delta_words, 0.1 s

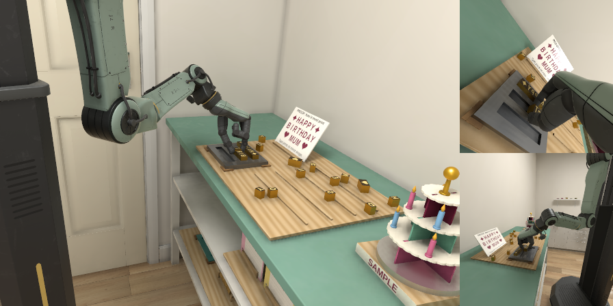R 48 405 1045, 18 96 -23, 93 -9 37, 7, tips 20 39 148, 21 75 150, 8 54 75, -13 51 68. Base. Camera 452, 2 38 93, 100 -6 0

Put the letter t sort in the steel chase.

R left 1 down 1 tipaway 0 open 1t500499500i500501500m500500500r500500500 B500500500
